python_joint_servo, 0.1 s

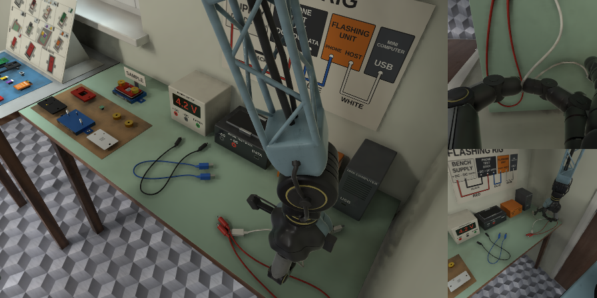R joints 26 44 -10 114 27 18 -66, 579 -344 65, 11 -4 -99, 99 13 10, 0, tips 0 -12 158, 30 94 176, 0 8 161, -30 95 177. Torso joints 581. Camera 248 -457 676, 52 50 -69, 71 -70 3
arm.servo_j([0.458, 0.775, -0.170, 1.985, 0.478, 0.310, -1.155])
arm.gripper.move(0.000)
arm.move_thumb(0.000, -0.012, 0.158)
arm.move_index(0.030, 0.094, 0.176)
arm.move_middle(0.000, 0.008, 0.161)
arm.move_ring(-0.030, 0.095, 0.177)
torso.move(0.581)

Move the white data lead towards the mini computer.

arm.servo_j([0.549, 0.810, -0.098, 2.025, 0.486, 0.221, -1.214])
arm.move_thumb(0.000, -0.007, 0.156)
arm.move_middle(0.000, -0.001, 0.156)
arm.move_ring(-0.030, 0.096, 0.176)
